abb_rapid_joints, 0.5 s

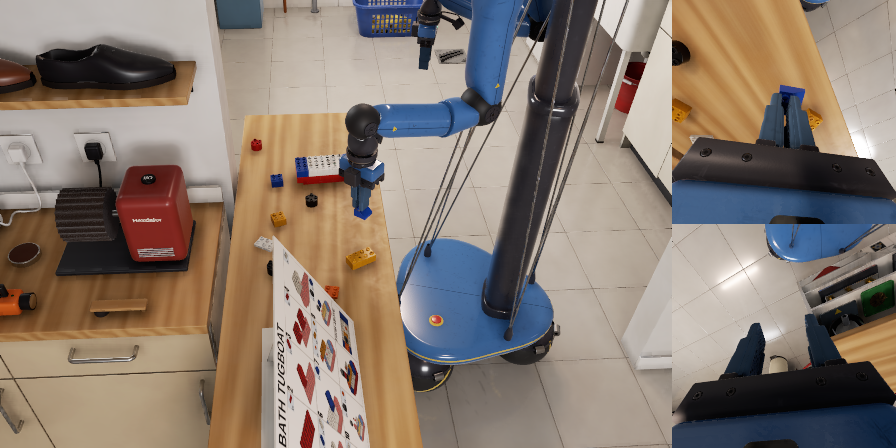R joints 1 -31 141 0 -110 -1, 236 -218 157, 0 0 -100, 0 100 0, 50. L joints 40 -9 114 0 -105 26, 304 407 95, 0 0 -100, -92 40 1, 9. Torso joints 832. Base. Camera 100 1519 1034, 17 -73 -67, -97 -23 0
T_ROB_R: MoveAbsJ [0.7,-31.0,141.1,0.0,-110.0,-1.0], vmax, fine, tool0;
T_ROB_R: g_MoveTo 49.5;
T_ROB_L: MoveAbsJ [40.3,-9.1,114.2,-0.4,-105.1,25.9], vmax, fine, tool0;
T_ROB_L: g_MoveTo 8.6;
Set_torso [831.7];
Set_base [0.0,0.0,0.0];

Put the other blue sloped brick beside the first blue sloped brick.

T_ROB_R: MoveAbsJ [0.8,-31.0,141.1,0.0,-110.0,-1.0], vmax, fine, tool0;
T_ROB_L: MoveAbsJ [18.2,-12.0,118.0,0.0,-105.6,70.6], vmax, fine, tool0;
T_ROB_L: g_MoveTo 0.0;
Set_base [0.0,0.1,0.0];
